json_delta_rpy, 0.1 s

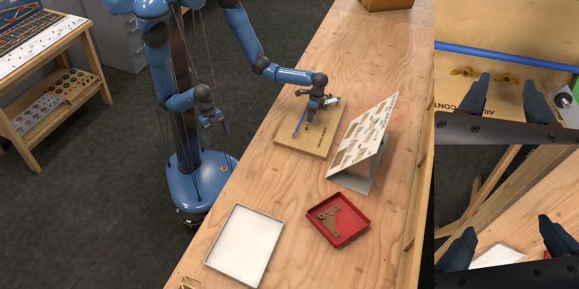R 411 -215 169, 35 0 -94, 28 95 11, 94. L 591 279 67, 0 0 -100, -30 95 0, 52. Base. Camera 1172 -944 1286, -49 46 -74, 72 70 -3

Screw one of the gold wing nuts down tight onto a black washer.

{"left": {"position": {"x": 0.0, "y": -0.2, "z": -5.5}, "rotation": {"roll": 0.2, "pitch": -0.1, "yaw": -0.5}}}
